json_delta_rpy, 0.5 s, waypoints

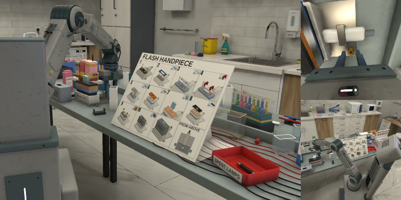R 505 -367 38, 0 0 -100, 37 -93 0, 32. Base. Camera -893 -50 384, 91 -34 -25, -34 -94 2

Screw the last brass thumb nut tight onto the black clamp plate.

{"arm": {"position": {"x": -0.2, "y": 0.0, "z": -11.2}, "rotation": {"roll": 0.1, "pitch": 0.2, "yaw": -0.1}}}
